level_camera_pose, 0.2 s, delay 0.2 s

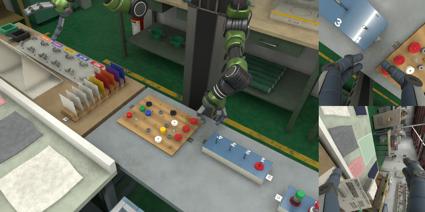R -480 495 994, -71 44 -55, -35 -90 -27, 126, tips 0 -75 146, 12 74 147, -12 74 147. L 204 809 754, 1 100 -1, -100 1 2, 37, tips 0 28 146, 12 -26 147, -12 -27 147. Base. Camera 897, -1 69 72, 100 1 0
R380624498429544445465410473126t500500500i500500500m500500500 L551702439501600499400501502037t500500500i500500500m500500500 B500500500

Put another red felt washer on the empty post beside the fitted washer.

L537708454500600500401500515038
